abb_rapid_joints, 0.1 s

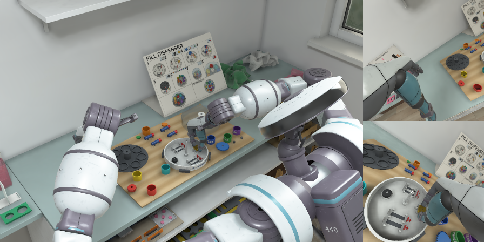R joints 121 49 -89 127 50 -86 86, 677 -109 35, -4 2 -100, 99 -10 -4, 9, tips 22 36 153, 24 76 154, 9 55 79. L joints 125 81 -59 125 82 -88 43, 613 383 288, 0 0 -100, -100 0 0, 119, tips 22 14 152, 30 -130 154, 6 -130 154. Torso joints 275. Base. Camera -297 808 1147, 61 -52 -59, -65 -76 0
T_ROB_R: MoveAbsJ [120.6,48.5,-89.1,126.5,50.3,-85.6,85.6], vmax, fine, tool0;
T_ROB_R: g_MoveTo 9.4;
T_ROB_R: Set_thumb [22.1,35.9,153.3];
T_ROB_R: Set_index [23.8,76.2,154.5];
T_ROB_R: Set_middle [9.0,55.3,78.8];
T_ROB_L: MoveAbsJ [124.9,80.8,-58.5,125.2,81.5,-88.0,43.0], vmax, fine, tool0;
T_ROB_L: g_MoveTo 119.0;
T_ROB_L: Set_thumb [21.5,13.6,151.9];
T_ROB_L: Set_index [29.9,-129.6,153.6];
T_ROB_L: Set_middle [5.8,-130.1,154.5];
Set_torso [275.1];
Set_base [0.0,0.0,0.0];

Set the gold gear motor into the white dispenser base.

T_ROB_R: MoveAbsJ [120.5,48.5,-89.2,126.5,50.3,-85.6,85.6], vmax, fine, tool0;
T_ROB_R: g_MoveTo 11.5;
T_ROB_R: Set_thumb [21.9,34.3,153.4];
T_ROB_R: Set_index [23.7,78.6,154.4];
T_ROB_R: Set_middle [9.0,55.4,78.8];
T_ROB_L: MoveAbsJ [124.9,80.7,-58.6,125.1,81.5,-88.0,43.0], vmax, fine, tool0;
Set_base [0.1,0.1,0.0];
